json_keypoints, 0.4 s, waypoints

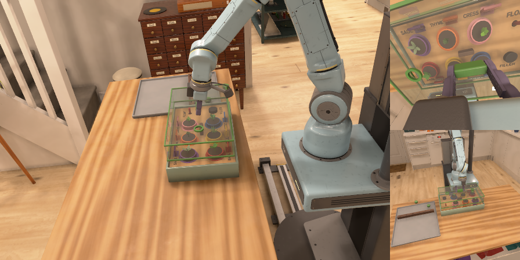R 472 -60 160, 18 -1 -98, -3 -100 1, 49. Base. Camera 436 912 760, 5 -82 -57, -99 2 -11
{"arm": {"points": [450.1, -58.9, 278.2, 473.3, -25.7, 160.0, 471.2, -95.2, 160.6]}, "base": [0.0, 0.0, 0.000]}

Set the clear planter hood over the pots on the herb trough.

{"arm": {"points": [445.1, -55.5, 271.2, 470.5, -30.8, 152.9, 468.7, -89.1, 154.8]}, "base": [0.0, -0.2, 0.000]}
